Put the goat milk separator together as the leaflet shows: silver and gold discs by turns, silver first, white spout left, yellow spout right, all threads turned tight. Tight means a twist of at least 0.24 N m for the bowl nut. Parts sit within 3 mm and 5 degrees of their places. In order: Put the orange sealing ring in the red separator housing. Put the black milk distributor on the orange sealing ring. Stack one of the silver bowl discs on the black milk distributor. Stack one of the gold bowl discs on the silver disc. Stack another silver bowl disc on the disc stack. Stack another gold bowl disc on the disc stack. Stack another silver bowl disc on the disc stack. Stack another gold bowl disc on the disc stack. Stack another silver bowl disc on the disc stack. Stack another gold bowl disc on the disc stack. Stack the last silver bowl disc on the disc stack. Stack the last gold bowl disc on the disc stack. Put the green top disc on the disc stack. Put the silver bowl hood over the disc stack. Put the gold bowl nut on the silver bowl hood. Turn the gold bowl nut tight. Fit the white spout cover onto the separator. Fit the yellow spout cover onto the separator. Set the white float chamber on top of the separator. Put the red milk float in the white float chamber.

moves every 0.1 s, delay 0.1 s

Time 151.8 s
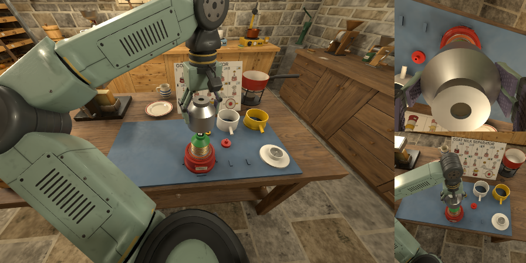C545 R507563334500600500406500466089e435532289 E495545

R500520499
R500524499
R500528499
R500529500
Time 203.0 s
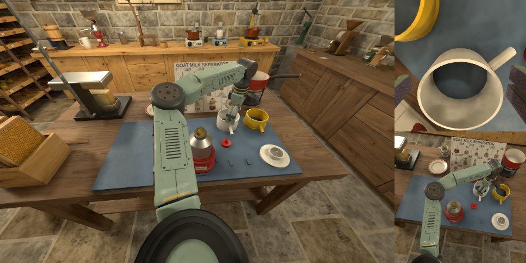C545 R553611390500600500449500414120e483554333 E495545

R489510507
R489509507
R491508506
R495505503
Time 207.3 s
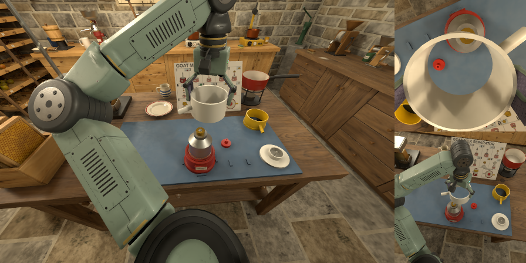C545 R512558342500600501406500535115e440540302 E495545

R487512481499512500500e482503480
R492507488499508500500e489504489
R496504494
hold
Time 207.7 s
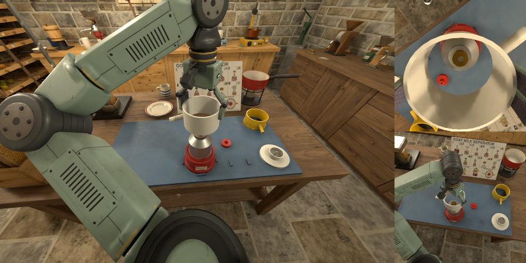C545 R507562335501600500413501549115e435541296 E495545

hold
hold
R501505500
R501512500501500501500
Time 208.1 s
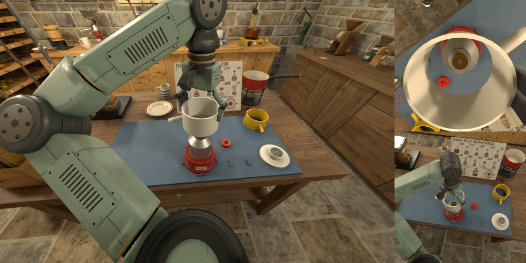C545 R507563334500600499413501550115e435541296 E495545

R500522499
R500528499e493511498
R500532500500499500500e492503490
R500533500e493500489
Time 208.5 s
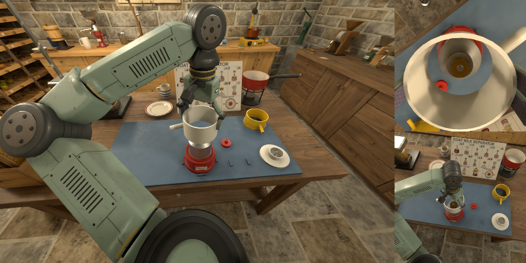C545 R507572334499600500413499550115e433545296 E495545

R500534500e493506493
R500535500e493513498
R500534500
R500533500
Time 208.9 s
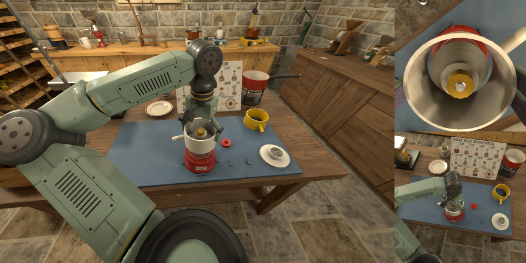C545 R507587334499600500413499549115e430547293 E495545

R500527500
R500521500
R500515500
R500509500
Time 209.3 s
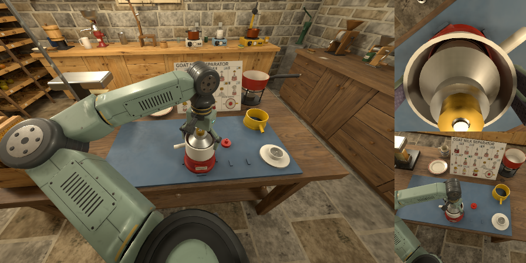C545 R507597334499600500413499549115e428553294 E495545

R500504500
hold
hold
R500500500500500500510
hold
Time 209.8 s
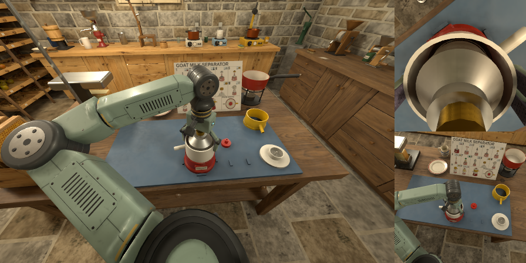C545 R507599334500600500413500549115e428554294 E495545

hold
R500500500
hold
hold
R498498498
